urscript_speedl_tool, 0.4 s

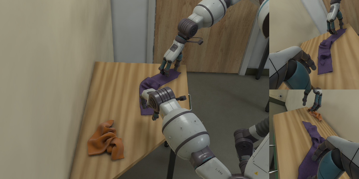R 201 1198 1346, -2 100 -2, -76 -3 -65, 50, tips 22 23 153, 30 93 154, 6 93 154. L 74 1130 991, -3 100 6, 39 6 -92, 55, tips 22 -20 153, 30 -96 155, 6 -96 154. Base. Camera 2010, 0 71 71, 100 0 0

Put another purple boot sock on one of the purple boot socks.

speedl(in_tool([0.000, 0.000, 0.027, 0.00, 0.00, 0.00]), a=5) # right
rq_move(148) # right
set_thumb([0.000, 0.000, 0.000]) # right
set_index([0.000, 0.000, 0.000]) # right
set_middle([0.000, 0.000, 0.000]) # right
speedl(in_tool([0.000, 0.000, 0.000, 0.00, 0.00, 0.00]), a=5) # left
rq_move(135) # left
set_thumb([0.000, 0.000, 0.000]) # left
set_index([0.000, 0.000, 0.000]) # left
set_middle([0.000, 0.000, 0.000]) # left
set_base([0.000, 0.000, 0.000])
